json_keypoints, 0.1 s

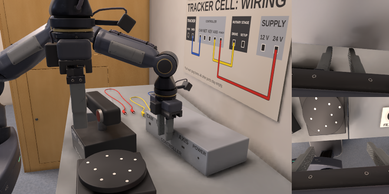R 374 -244 262, 0 0 -100, 0 -100 0, 110. L 620 7 63, 1 0 -100, 26 -97 0, 33. Base. Camera 382 -677 415, 24 92 -30, 97 -25 0
{"right": {"points": [373.7, -244.3, 382.1, 373.7, -179.2, 262.2, 373.5, -309.2, 262.0]}, "left": {"points": [619.1, 6.1, 182.9, 626.9, -19.1, 62.9, 613.4, 32.1, 63.0]}, "base": [0.0, 0.0, 0.000]}

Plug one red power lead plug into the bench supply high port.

{"right": {"points": [373.2, -244.3, 382.2, 373.3, -179.3, 262.2, 373.1, -309.3, 262.2]}, "left": {"points": [617.0, 13.8, 227.3, 623.2, -9.5, 107.3, 612.3, 38.0, 107.4]}, "base": [-0.1, -0.1, 0.000]}
